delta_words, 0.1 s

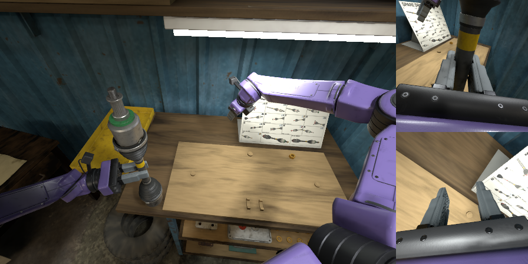R 160 485 598, -10 88 46, 76 -23 60, 46. L -169 474 306, 97 0 25, 25 1 -97, 25. Base. Head -23 45. Camera 715, 0 71 71, 100 0 0

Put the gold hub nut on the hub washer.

R right 76 down 26 near 2 tipnear 9 cw 20 tipleft 3 L right 1 up 5 near 2 tipaway 0 close 10 B500500500 E500500
